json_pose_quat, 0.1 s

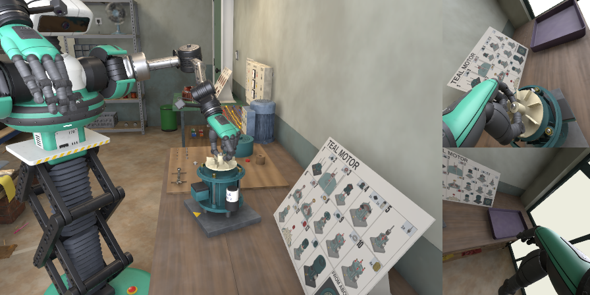R 461 -213 424, 0 0 -100, 100 0 0, 96, tips 15 -12 123, 21 106 124, 4 106 125, -13 107 122, -28 104 102. L 545 205 188, 3 -2 -100, -98 21 -3, 7, tips 17 -31 106, 18 -62 108, 6 -45 63, -10 -42 56, -22 -42 51. Base. Camera 1042 -465 539, -56 75 -35, 80 60 0
{"right": {"position": [0.461, -0.213, 0.424], "rotation": [0.001, -0.708, -0.707, 0.001], "gripper": 0.096, "thumb": [0.015, -0.012, 0.123], "index": [0.021, 0.106, 0.124], "middle": [0.004, 0.106, 0.125], "ring": [-0.013, 0.107, 0.122], "little": [-0.028, 0.104, 0.102]}, "left": {"position": [0.545, 0.205, 0.188], "rotation": [0.005, -0.629, 0.777, -0.018], "gripper": 0.007, "thumb": [0.017, -0.031, 0.106], "index": [0.018, -0.062, 0.108], "middle": [0.006, -0.045, 0.063], "ring": [-0.010, -0.042, 0.056], "little": [-0.022, -0.042, 0.051]}, "base": [0.000, 0.000, 0.000]}

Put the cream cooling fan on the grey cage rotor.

{"right": {"position": [0.461, -0.212, 0.424]}, "left": {"position": [0.544, 0.205, 0.185], "rotation": [0.004, -0.630, 0.777, -0.016], "gripper": 0.000, "thumb": [0.020, -0.051, 0.095], "index": [0.023, -0.040, 0.093], "ring": [-0.010, -0.043, 0.056], "little": [-0.021, -0.042, 0.051]}}
